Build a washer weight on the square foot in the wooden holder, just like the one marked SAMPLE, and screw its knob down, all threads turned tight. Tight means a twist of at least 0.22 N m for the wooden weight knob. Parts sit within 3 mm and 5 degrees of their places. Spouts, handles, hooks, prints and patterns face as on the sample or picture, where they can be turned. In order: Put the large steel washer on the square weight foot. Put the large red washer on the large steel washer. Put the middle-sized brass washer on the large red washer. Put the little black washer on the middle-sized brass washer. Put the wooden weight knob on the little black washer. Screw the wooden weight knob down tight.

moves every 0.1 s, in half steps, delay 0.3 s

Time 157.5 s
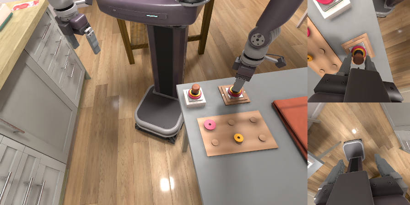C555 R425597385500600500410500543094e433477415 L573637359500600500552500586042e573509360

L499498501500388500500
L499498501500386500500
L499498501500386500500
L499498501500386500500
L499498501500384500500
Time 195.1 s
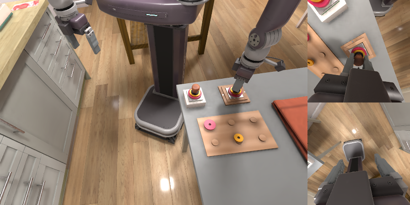C555 R425596385500600500410500543094e433477415 L573638359499600502556499583030e569511364

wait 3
L502498493492484500512
L503500489490464498500
L503500489493438498500
L499500499500418500500
L499500501500410500500
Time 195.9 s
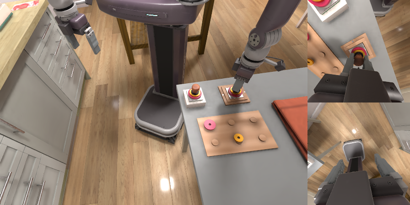C555 R425596385500600500410500543094e433477415 L573638358499600500553500585036e570511364

L497500500499408499500
L499500499499410499500
L499500499500412500500
L499500499500426500500
L500500500500446500500
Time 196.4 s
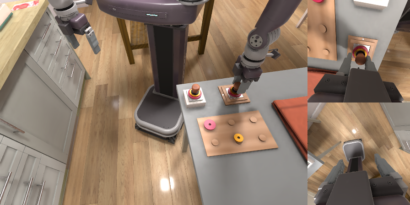C555 R425596385500600500410500543094e433477415 L574638357501600498486502599042e570511362

L500500500497470500500
Re501500501 Le504500499
hold
L500498500500500500500
hold
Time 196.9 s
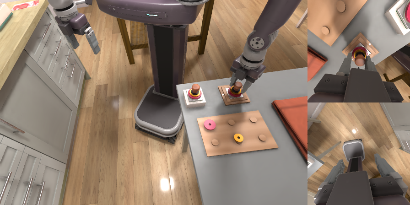C555 R425597385500600500410500543094e433477415 L574638357502600499435502576042e570511362

hold
L500498500500516500460
L500498500500530500460
L503498497499536499463
L506498492497536497500
